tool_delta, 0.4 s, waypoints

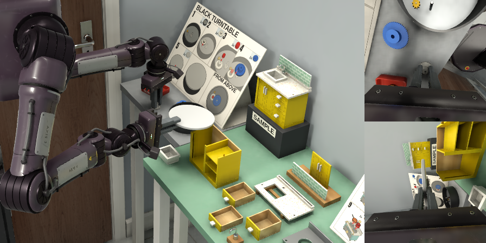R 12 980 1432, 76 11 64, -8 99 -7, 7. L -54 1135 1777, 0 100 0, -60 -1 -80, 13. Base. Camera 1154, 2 56 83, 100 -3 0

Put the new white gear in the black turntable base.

R499500500500501501493 L500500482501500502487 B500500500
